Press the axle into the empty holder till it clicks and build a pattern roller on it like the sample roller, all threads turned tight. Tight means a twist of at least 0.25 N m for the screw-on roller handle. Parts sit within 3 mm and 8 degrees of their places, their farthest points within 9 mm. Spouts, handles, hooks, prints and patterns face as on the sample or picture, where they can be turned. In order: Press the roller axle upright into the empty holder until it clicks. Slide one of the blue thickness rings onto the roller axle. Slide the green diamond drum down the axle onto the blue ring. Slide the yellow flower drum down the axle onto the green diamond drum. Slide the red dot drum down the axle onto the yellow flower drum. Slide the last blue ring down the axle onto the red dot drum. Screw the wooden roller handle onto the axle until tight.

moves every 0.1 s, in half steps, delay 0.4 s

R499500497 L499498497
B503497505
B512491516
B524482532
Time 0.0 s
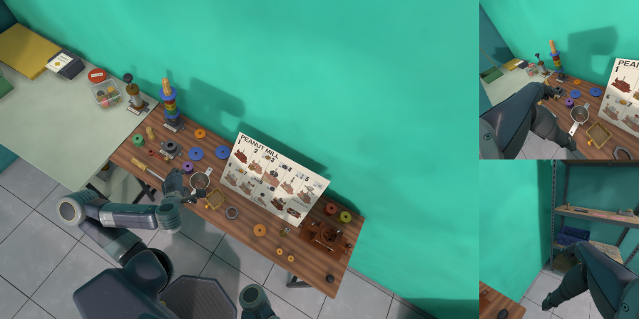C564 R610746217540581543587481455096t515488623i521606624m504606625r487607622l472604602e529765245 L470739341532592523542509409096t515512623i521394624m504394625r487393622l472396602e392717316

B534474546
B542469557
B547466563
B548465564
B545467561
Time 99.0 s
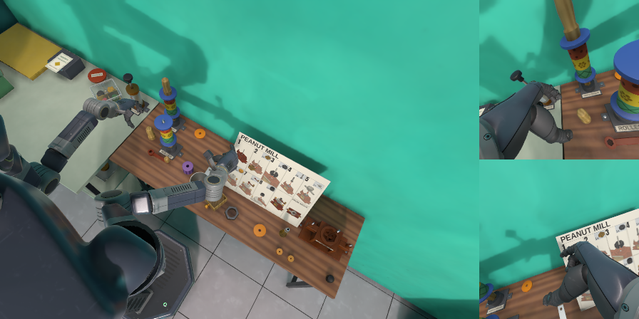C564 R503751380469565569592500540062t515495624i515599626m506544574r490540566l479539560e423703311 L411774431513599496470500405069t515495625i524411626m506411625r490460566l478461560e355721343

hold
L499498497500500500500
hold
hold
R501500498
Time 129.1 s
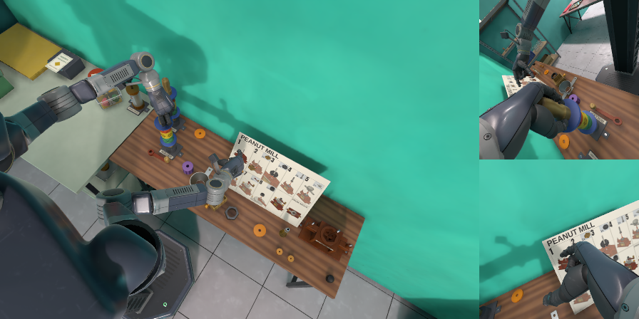C564 R507751378475565572594501533062t515495624i515599626m506544574r490540566l479539560e423702311 L441745415501600500447501585027t515474624i524432626m505433625r490457556l478458550e374688388

L500498496500390500500i499494499m501494500r500501503l501502505e443558436
L503498495501394498500t500503500i499496499m501497500r500501507l500501504
L505496496499396497500i499500500l500501503
L505496496500394500500r500501504l501501504
L502498497500394500500r500500502l501501504
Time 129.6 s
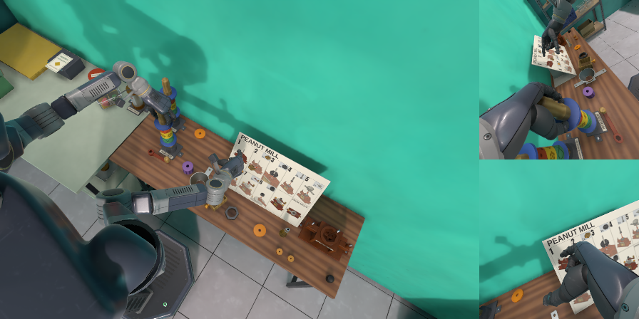C564 R507751378475565572594501533062t515495624i515599626m506544574r490540566l479539560e423702311 L440746415499600501402499518040t515481624i525425626m505426625r490459558l478459552e354704374

L499500497500394500500r500500502
L499502497499394502500r500500502
L499500497501392503500l500500501e563494513
L499502497501390503500
L501500498501388503500
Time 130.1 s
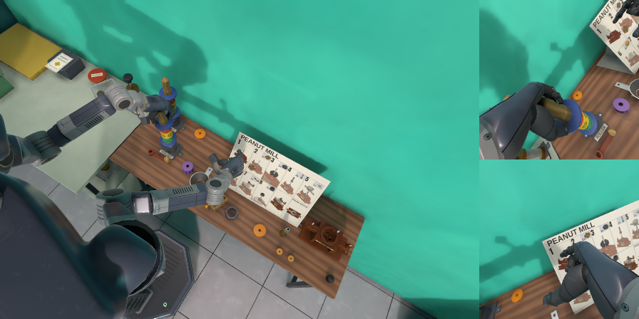C564 R507751378475565572595501533062t515495624i515599626m506544574r490540566l479539560e423702311 L441745415501600500431501428043t515482624i523424625m506424625r490460564l479461558e357715359

L502500497499388502500
L500498496499388502500e602456533
L499498494498388503500
L499496497499388502500
L500498496499414502500
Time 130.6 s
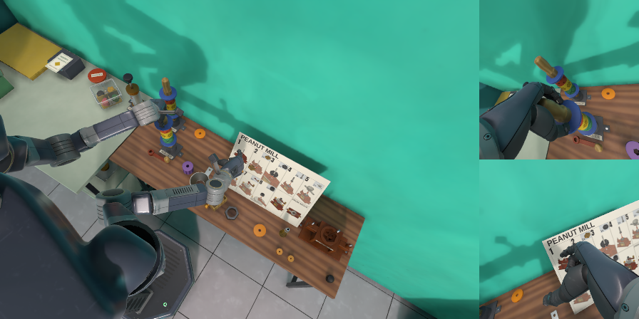C564 R507751378475565572595501533062t515495624i515599626m506544574r490540566l479539560e423702311 L441745415501600500526500403043t515482624i523424625m506424625r490460566l478461559e378711364

L499498494499460502500
L498498496
hold
hold
Lt500492500i500509500m500508500
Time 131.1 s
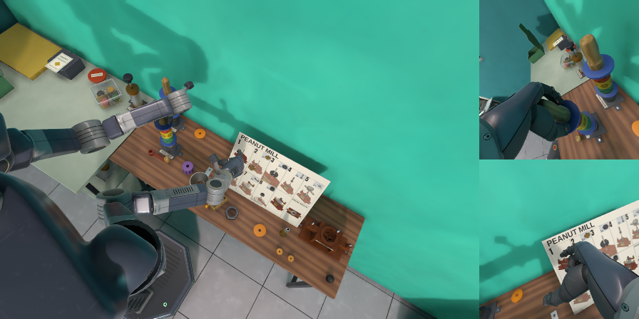C564 R507751378475565572595501533062t515495624i515599626m506544574r490540566l479539560e423702311 L442745415499600499592500461043t515482624i523424625m506424625r490460566l478461559e398700368

L499498497500504500500t500488500i500512500m500512500
L499498497500506500500t500489500i500513500m500512500
L499500497503508499500t500499500i500501500m500504500
L499500497501510498500t502485496i499508497m499506497r500500499l500499499
L499500497500512500500t504468488i498515494m499514493r500500497l501500497
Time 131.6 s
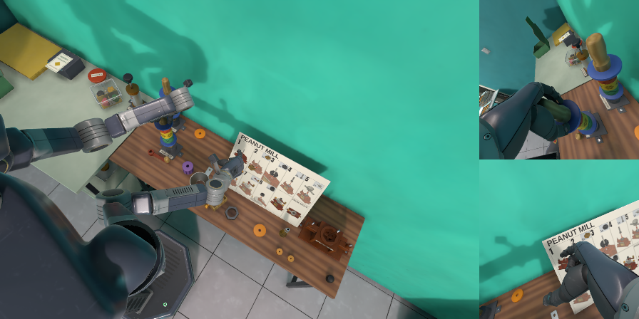C564 R507751378475565572594501533062t515495624i515599626m506544574r490540566l479539560e423702311 L441745415499600499592500461035t515478624i524429626m506428625r490460566l478461559e398700368

L499500497500514500500t505458480i497522492m499520490l501499497
L499498497500516500500r500500497
L497498498500522500500t504459480i496522492m500522490r500500497l501499498
L497498498500528500500l500500498
L497498498500534500500m499522490r500500497l500500498
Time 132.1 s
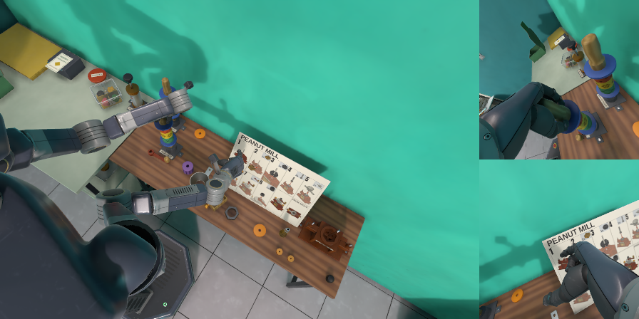C564 R507751378475565572594501533062t515495624i515599626m506544574r490540566l479539560e423702311 L441745415500600500588500453025t516474624i524434625m506433625r490460564l479461558e396702367

L497498498500546500500e460518501
L497498498500570500500t503459480r500499497l500499498
L497498498500590500500
L497498498501590498500
L497498498501578498500t502459480r500499498l500499498e431522483
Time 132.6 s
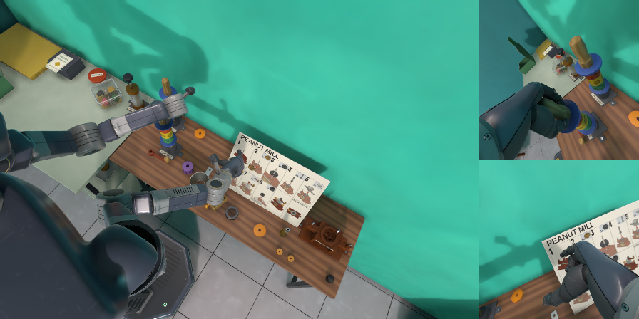C564 R507751378475565572594501533062t515495624i515599626m506544574r490540566l479539560e423702311 L442745415499600500573500431024t517473624i524434625m506433625r490460560l479460554e388706367

L496498500500572500500
L496498500502572501500
L496498500502570501500t501459480r500499499
L496498500500570500500
L496498502499572497500e458500500
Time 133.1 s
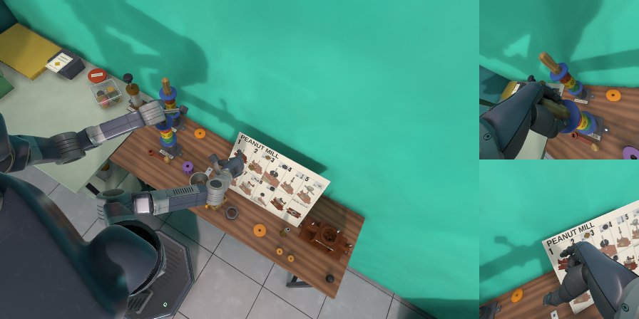C564 R507751378475565572594501533062t515495624i515599626m506544574r490540566l479539560e423702311 L442745415500600500506500400024t517473624i523434625m505433625r490459557l478459552e369713362

L496498502501572498500
L496498502500570500500
L496498502500570500500t500459481r499499500
L496498502500572500500
L496498502500570500500e479466548
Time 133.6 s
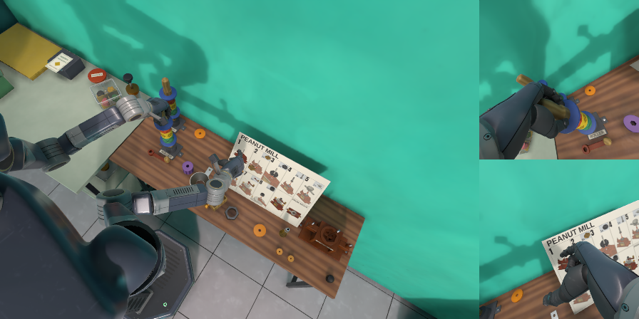C564 R507751378475565572594501533062t515495624i515599626m506544574r490540566l479539560e423702311 L442745414500600500443500418024t517473624i523434625m505433625r490458556l478458551e358715359

L498498503501570498500
L498498503498572499500
L498498503500572500500
L498498503500570500500
L498498503500570500500
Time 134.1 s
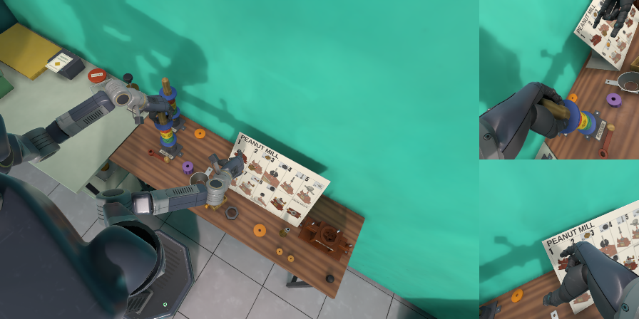C564 R507751378475565572594501533062t515495624i515599626m506544574r490540566l479539560e423702311 L441745414500600501404500471024t516473624i523435625m505433625r489457556l478458551e352708369

L500496504500570500500
L501496503498570499500
L501496503498572499500t500459480
L501496503501572498500
L502496501501566498500
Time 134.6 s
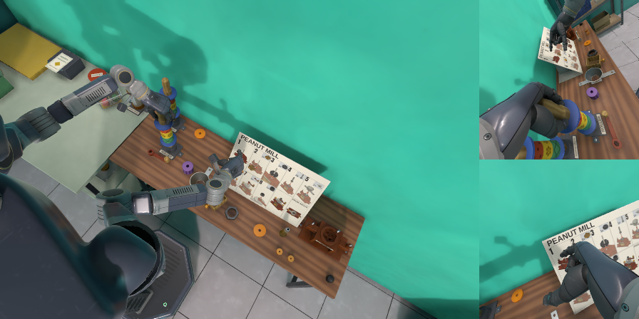C564 R507751378475565572595501533062t515495624i515599626m506544574r490540566l479539560e423702311 L441746414500600500407500536024t516473624i523435625m505433625r489457556l478458551e359698381

L503496502500540500500
L504496500500514500500
hold
hold
L499498497500500500500
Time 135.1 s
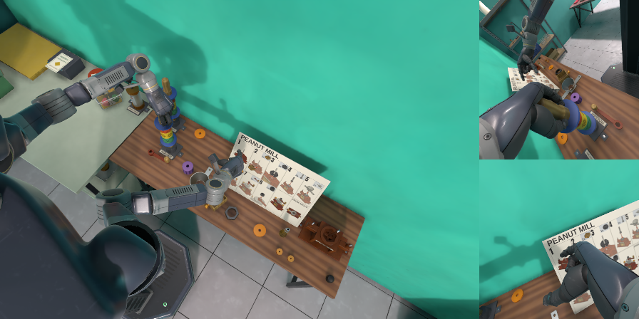C564 R507751378475565572595501533062t515495624i515599626m506544574r490540566l479539560e423702311 L441746415501600500446501584024t514473624i523435625m505433625r489457556l478458551e374687388

hold
L501498498
hold
L499498497
hold
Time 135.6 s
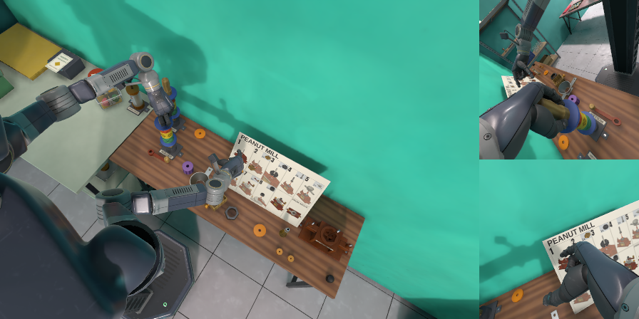C564 R507751378475565572595501533062t515495624i515599626m506544574r490540566l479539560e423702311 L441746414501600499448501586024t513473624i523435625m505432625r489457556l478458551e375687388

hold
hold
L503498499500498500500t501470489i498515495m500517493
L504496500502494501500t500491498i499504499m500505499
L504496500503490499500t500501500i500499500m500499500
L503496502501482498500t500502500i500498500m500498500
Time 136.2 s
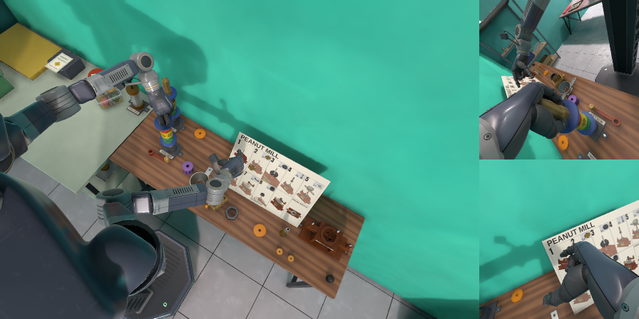C564 R507751378475565572595501533062t515495624i515599626m506544574r490540566l479539560e423702311 L440746414500600499448501586024t513473624i523435625m505432625r489457556l478458551e374687388

L502498501500446500500t499503500i500497500m500497500
L501500498502410501500t499504500i499497500m500497500
L499500497503394499500t501508500i499493500m501492500r500500503l500501501e415568444
L498498496501390498500t502506500i499493499m501495499r500502506l501502505
L499496494498390499500i500496499m501498499r501504505l500501504
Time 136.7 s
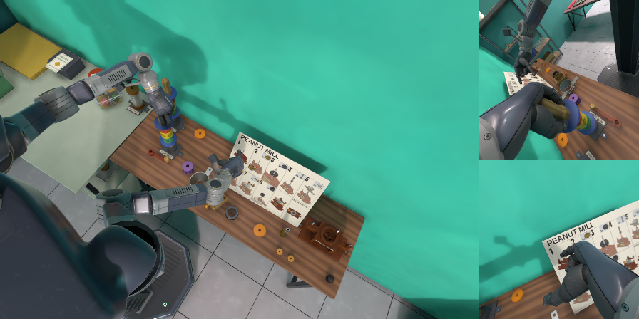C564 R507751378475565572594501533062t515495624i515599626m506544574r490540566l479539560e423702311 L441745415500600500438500578030t513476624i524431626m505429626r489457556l478458551e369691386

L503496495498392499500t501500500i501499500r500502505l501502504
L505498496500394500500m500501500r500499503l501502503
L502498497502394501500r500499503l501501503
L502498497502392501500r500500502
L502500497500392500500
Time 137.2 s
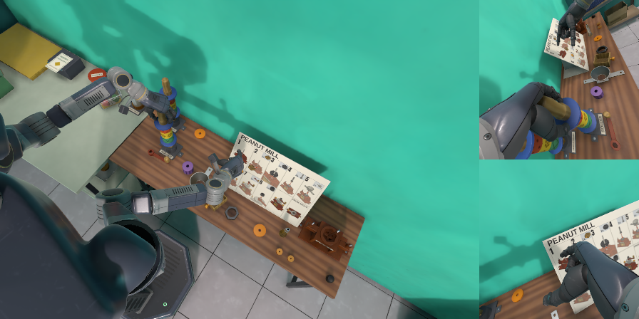C564 R506751378475565572594501533062t515495624i515599626m506544574r490540566l479539560e423702311 L441745415500600500400500490044t515483624i523424625m506424625r490460562l478460555e353708369

L500502496500392500500r500501501l500500501e556502502
L499502497501390503500
L498500499501388503500
L499500497501390503500
L502498497498390503500
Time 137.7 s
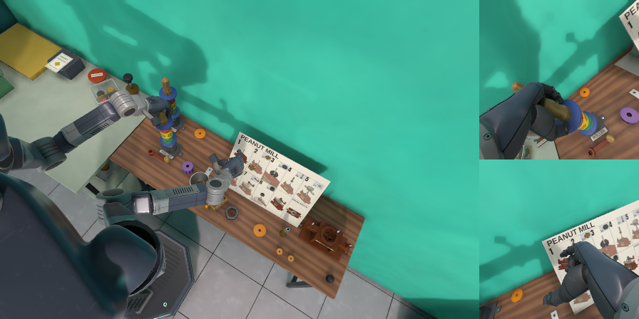C564 R507751378475565572595501533062t515495624i515599626m506544574r490540566l479539560e423702311 L441745415501600500455500411043t515482624i524424625m506424625r490460565l479461558e362716358

L502498497498390503500e602452533
L501498494499390502500
L499496494500394500500
L499496494499432502500
L499498494499476502500
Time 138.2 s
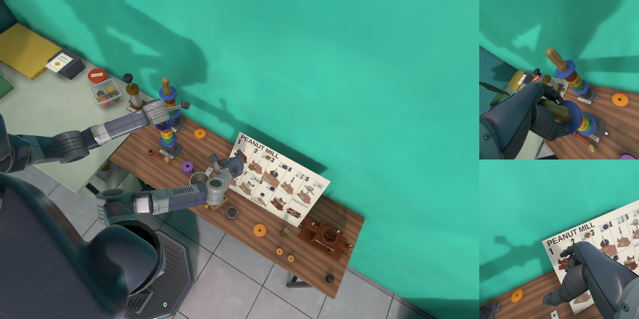C564 R507751378475565572595501533062t515495624i515599626m506544574r490540566l479539560e423702311 L441745415500600500553500415043t515482624i524424625m506424625r490460566l478462559e385708366

L498500496500496500500
hold
L498498499t500497500i500504500m500503500
L498498499500502500500t500489500i500512500m500511500
L499498497500504500500t500489500i500512500m500511500
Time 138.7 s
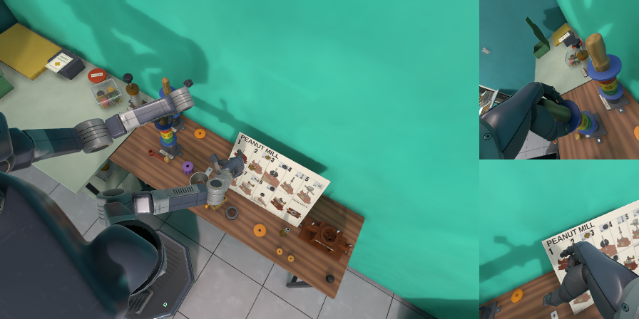C564 R507751378475565572595501533062t515495624i515599626m506544574r490540566l479539560e423702311 L441745415499600499592500462043t515482624i524424625m506424625r490460566l478462559e398700368

L499498497500506500500t500493500i500511500m500511500
L498498499500508500500t501492498i499503499m500501499
L498500499500510500500t503474491i498511495m500508495r500500497l501499498
L499500497500510500500t505460482i497518492m500515491
L498498499502512501500t505459481i497520492m499517492r500500497l501499497
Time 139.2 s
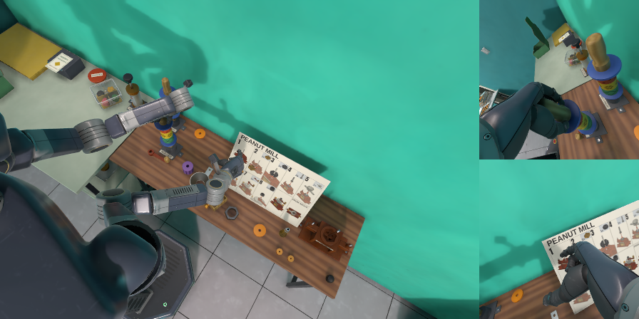C564 R507751378475565572595501533062t515495624i515599626m506544574r490540566l479539560e423702311 L441745415499600500592500460029t515476625i525433626m506433626r490460566l478462559e398701368

L497498501502518501500t505459481i496523492m499520492r500500497
L497496501501522498500l500500498
L496498500501526498500i497524492r500500497l500500498
L497498501500534500500i497524491r500500497l500500498
L498498499500544500500e464514501
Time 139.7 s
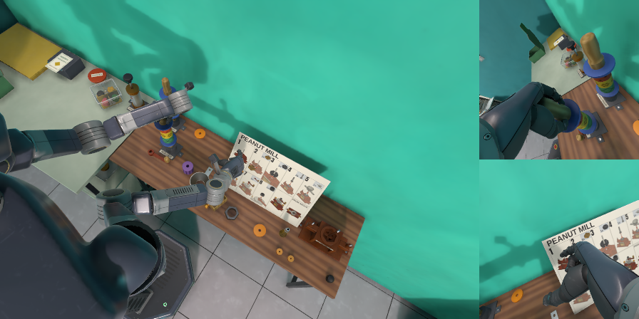C564 R507751378475565572595501533062t515495624i515599626m506544574r490540566l479539560e423702311 L442745415499600500587501451025t515473624i524433625m505433624r490460563l479460556e395703367

L497498501500556500500t504459480r500499497l500499498
L497498501500568500500
L498498499500572500500
L497498501501574498500r500499499l500499499
L497498501501574498500e435522483
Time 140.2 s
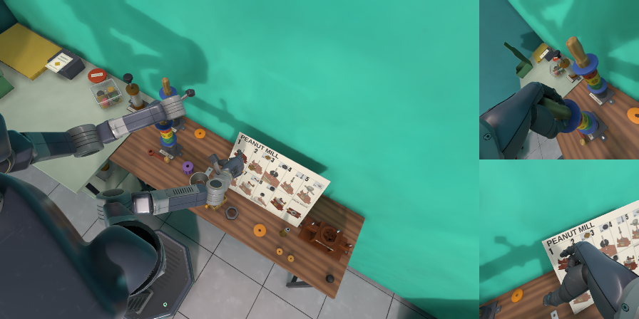C564 R507751378475565572594501533062t515495624i515599626m506544574r490540566l479539560e423702311 L441745415499600500566500425025t515474624i523433625m505434625r490460559l479460553e386707366

L498498499500574500500
L498498499500574500500r499499499
L498498499501574498500
L497498501501574498500e454504490
L498498499500572500500
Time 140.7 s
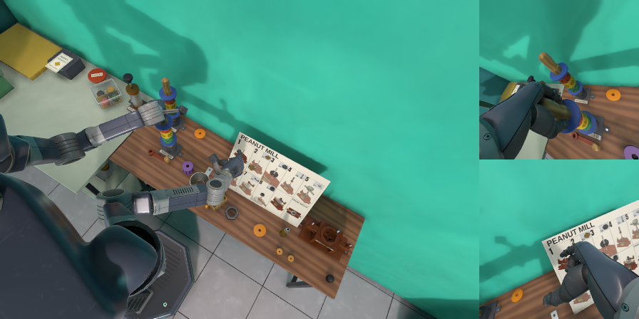C564 R507751378475565572594501533062t515495624i515599626m506544574r490540566l479539560e423702311 L441745415499600500504500400025t515474624i523433625m505434625r490459557l478459551e369714361

L498498499500572500500
L500498500498574499500
L498498499498574499500t503459481r500499500
L498498499500574500500
L500498500500574500500
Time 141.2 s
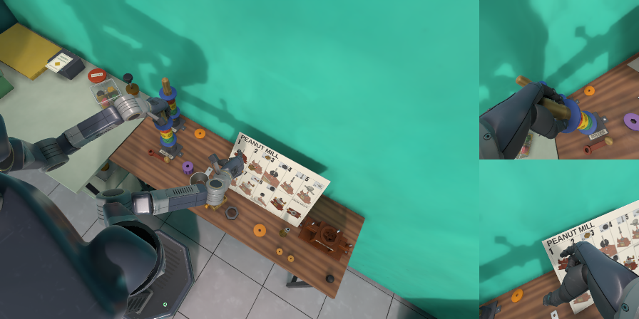C564 R507751378475565572594501533062t515495624i515599626m506544574r490540566l479539560e423702311 L441745415499600501440500420025t515474624i523433625m505434625r490458556l478458551e357715359

L498498499498574499500
L498498499497574501500e505454560
L498498499499574502500
L498498499500574500500
L498498499498574499500
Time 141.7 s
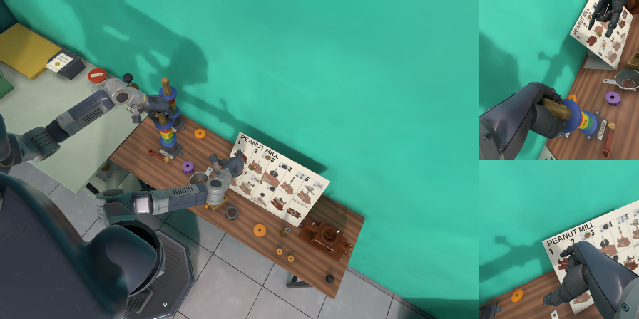C564 R507751378475565572595501533062t515495624i515599626m506544574r490540566l479539560e423702311 L441745415500600501403500477025t515474624i523433625m505434625r490457556l478458551e353708369

L498498499497574501500
L500498500499574502500t502459481
L500498500499574502500
L498496499500572500500
L499496497500546500500
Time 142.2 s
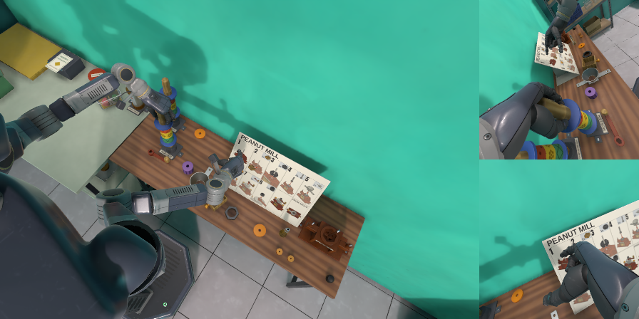C564 R507751378475565572595501533062t515495624i515599626m506544574r490540566l479539560e423702311 L441746415501600501411500545025t515473624i523433625m505434625r490457556l478458551e361696382

L501496498499518502500
hold
hold
L499496497500496500500t504467487i498519493m501516493
L499496497500494500500t501487497i499507498m501506498
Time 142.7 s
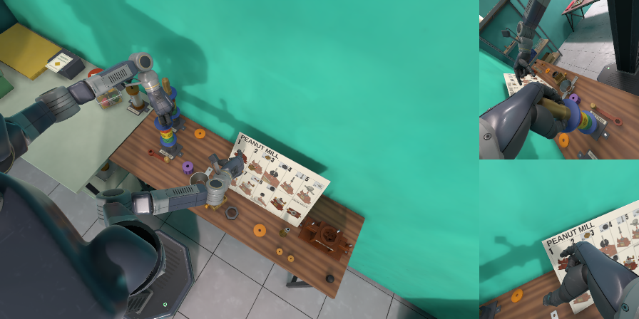C564 R507751378475565572595501533062t515495624i515599626m506544574r490540566l479539560e423702311 L441746415501600500448501585025t513473624i523433625m505434625r490457556l478458551e375687388

L499496497500490500500t500501500i500499500m499500500
L499496497500482500500t500502500i499498500m499499500e483504501
L499498497502456501500t501503500i499497500m499498500
L498498499501428503500t501503500i499496500m500496500
L498498496500412500500t502509500i500492500m501491500r500501504l500501503
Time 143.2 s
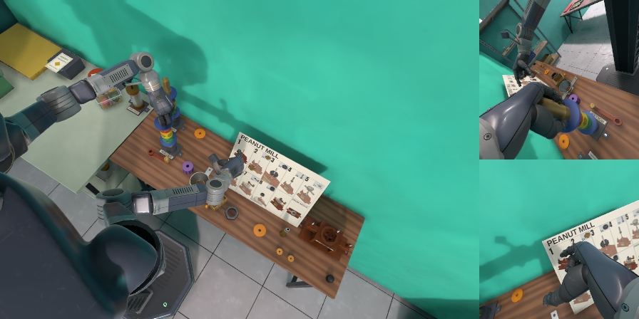C564 R507751378475565572595501533062t515495624i515599626m506544574r490540566l479539560e423702311 L441745415501600500446501584026t512474624i524433625m506433625r490457556l478458551e374688388

L498498496500410500500t502506500i500492499m502490499
L500500496500412500500i501495500m501496500r501503504l501503504e449546449
L502498497500412500500t501500500i500501500r500501505l501502503
L503498495501410498500m500502500r500501505l501501503
L503498495501410498500r500499503
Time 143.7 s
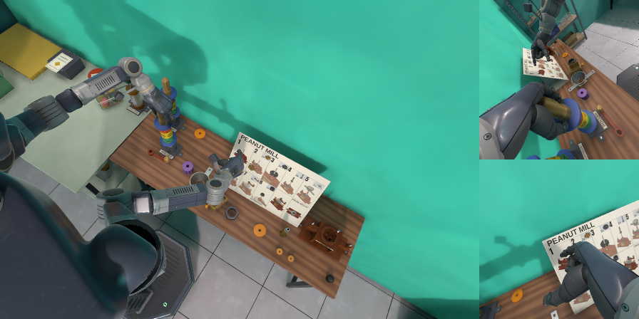C564 R507751378475565572594501533062t515495624i515599626m506544574r490540566l479539560e423702311 L441745415500600501409500542041t513481624i523425626m505426625r490458558l478459553e358700379

L502498497500412500500i500501500r500500502l500500502
L499498497500418500500
L499498497500448500500r500500501l500500502
L498500499500480500500r500500501
L500500500
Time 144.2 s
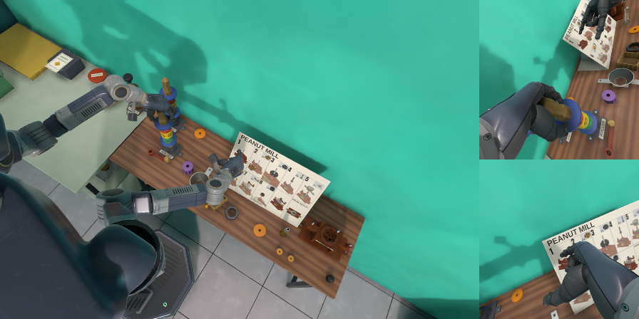C564 R507751378475565572594501533062t515495624i515599626m506544574r490540566l479539560e423702311 L441745415500600501408501460044t515483624i523424625m506424625r490459565l479461557e353711364

hold
Lt500496500i500504500m500503500
L498500496502502501500t500488500i500512500m500511500
L499500497499504502500i500512500m500511500
L500498496499506502500t500490500i500511500m500511500
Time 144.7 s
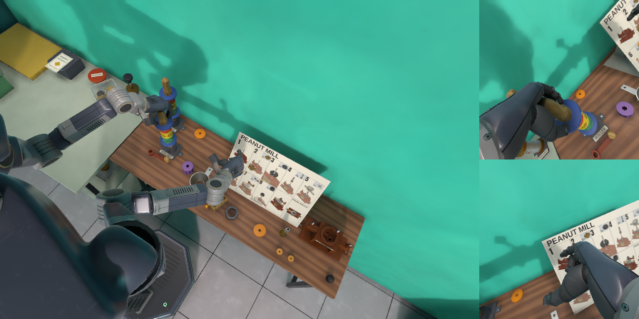C564 R507751378475565572595501533062t515495624i515599626m506544574r490540566l479539560e423702311 L441745415501600501425501434043t515483624i523424625m506424625r490460566l478461560e355714361

L499498497500508500500t502493498i499504498m500501499
L499500497500510500500t503476492i498512495m500507496r500500497l501499498
L499500497500512500500t505463484i497519492m500514492
L499498497501514498500t504471489i498516495m500511495r500500497l501499497e492492514
L502496497501516498500t503470489i498518494m500512495r500500497
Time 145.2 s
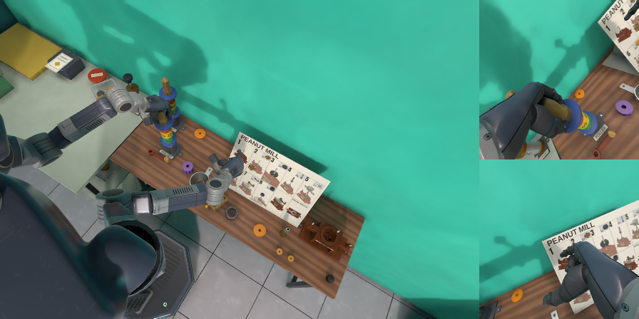C564 R507751378475565572595501533062t515495624i515599626m506544574r490540566l479539560e423702311 L441745415500600500423500436028t514476625i524433627m506434626r490460566l478461560e355713361

L502496497500522500500m499512496r500500497l500500498
L502496497500528500500r500500497l500500498
L502498497500536500500
L500498496500544500500r500500497l500499498
L500498496500554500500
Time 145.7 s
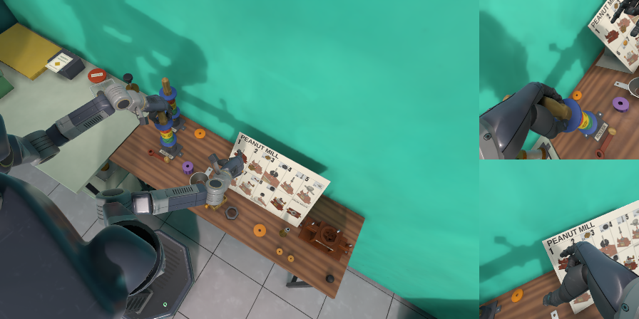C564 R507751378475565572594501533062t515495624i515599626m506544574r490540566l479539560e423702311 L441745415500600500415500447025t515474624i524432625m506434624r490460562l479460556e353711364

L500498496500564500500r500499497l500499498
L500498496500570500500
L500498496500570500500l500499498
L500498496500570500500r499499499
L500498496500570500500
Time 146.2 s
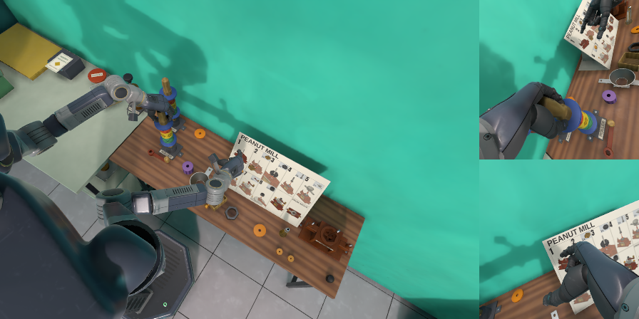C564 R507751378475565572595501533062t515495624i515599626m506544574r490540566l479539560e423702311 L441745415500600500401500486025t514474624i524433625m505434624r490460558l478459553e352705372

L498498496500570500500t504470489i497518494r499498499e551452543
L498496496500568500500
L498498496500568500500t505469488i497520494m500513495
L498496496500564500500t505465485i497522493m500515493
L498496496500542500500t504471489i498519494m501512495
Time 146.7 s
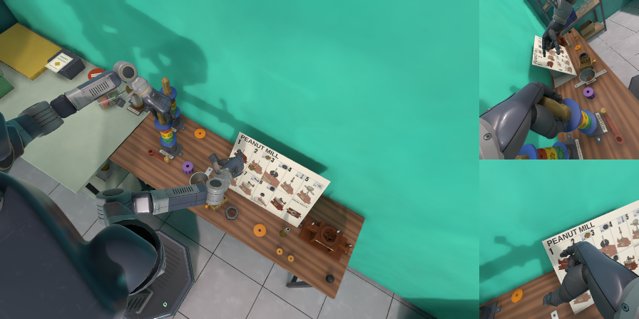C564 R507751378475565572595501533062t515495624i515599626m506544574r490540566l479539560e423702311 L441745415500600500413500549025t514474624i524433625m505434624r490458556l478458551e362694384

Lt504467487i497521493m501514494
Lt504463484i497523492m500516493
Lt505459481i496525491m499518492
L498498496500500500500
hold
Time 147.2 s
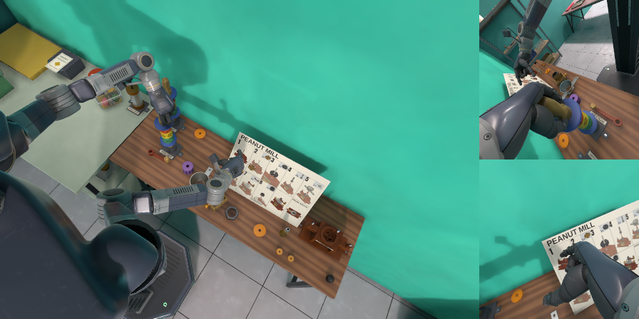C564 R507751378475565572595501533062t515495624i515599626m506544574r490540566l479539560e423702311 L442745415501600499448501585025t515474624i524432626m506434624r489457556l478458551e375686389

Lm500517492
hold
hold
hold
hold
